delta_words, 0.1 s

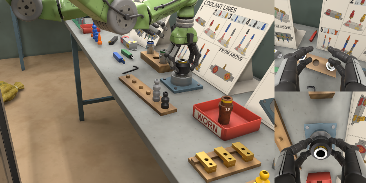R 163 382 1003, 0 100 0, 94 0 35, 45, tips 19 -30 145, 18 31 146, -18 31 146, -18 -30 146. L 88 301 1208, 64 60 48, 60 0 -80, 37, tips 18 27 146, 18 -26 146, -18 -31 147, -18 31 146. Base. Camera 456, 0 43 90, 100 0 0

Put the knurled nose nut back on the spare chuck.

R down 1 ccw 12 open 5t500497500i500501500m500502500r500498500 L right 0 open 1t500500500i500500500m500500500r500500500 B500500500
